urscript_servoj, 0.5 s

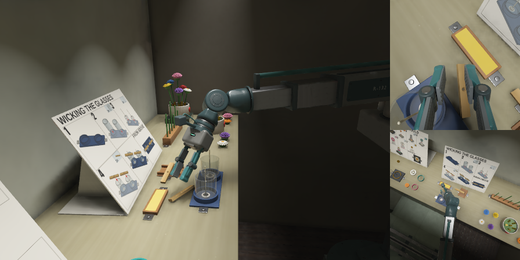R joints -19 87 122 104 30 -55 132, 784 348 78, 37 56 -74, 83 -55 0, 25. Torso joints 588. Base. Camera 631 950 408, 17 -93 -31, -99 -17 -4
servoj([-0.3275, 1.5244, 0.122, 0.104, 0.5232, -0.9659, 2.3051])
rq_move(189)
set_torso([0.588])
set_base([0.000, 0.000, 0.0000])

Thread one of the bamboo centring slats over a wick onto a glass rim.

servoj([-0.3200, 1.4929, 0.134, 0.116, 0.5267, -0.9887, 2.2511])
